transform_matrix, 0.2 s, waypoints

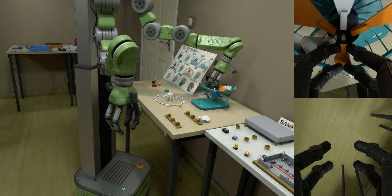R 352 -520 154, 0 0 -100, 34 94 0, 35, tips 19 -26 146, 18 25 147, -18 25 147, -18 -25 146. L 537 247 136, -37 -2 -93, 8 -100 -1, 6, tips 18 11 147, 18 -11 146, -18 -7 146, -18 9 146. Base. Camera 671 -1108 516, -35 87 -36, 92 39 5
right matrix: -0.939 0.344 0.003 0.352 0.344 0.939 0.003 -0.520 -0.002 0.004 -1.000 0.154; gripper: 0.035; thumb: 0.019 -0.026 0.146; index: 0.018 0.025 0.147; middle: -0.018 0.025 0.147; ring: -0.018 -0.025 0.146
left matrix: 0.928 0.077 -0.365 0.537 0.074 -0.997 -0.022 0.247 -0.366 -0.007 -0.931 0.136; gripper: 0.006; thumb: 0.018 0.011 0.147; index: 0.018 -0.011 0.146; middle: -0.018 -0.007 0.146; ring: -0.018 0.009 0.146
base: 0.000 0.000 0.000

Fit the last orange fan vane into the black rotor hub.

right matrix: -0.939 0.344 0.004 0.352 0.344 0.939 0.003 -0.520 -0.002 0.004 -1.000 0.154; index: 0.018 0.026 0.147; middle: -0.018 0.026 0.147
left matrix: 0.927 0.077 -0.368 0.537 0.073 -0.997 -0.023 0.248 -0.369 -0.006 -0.929 0.144; gripper: 0.017; thumb: 0.018 0.016 0.147; index: 0.018 -0.018 0.147; middle: -0.018 -0.014 0.146; ring: -0.018 0.014 0.146
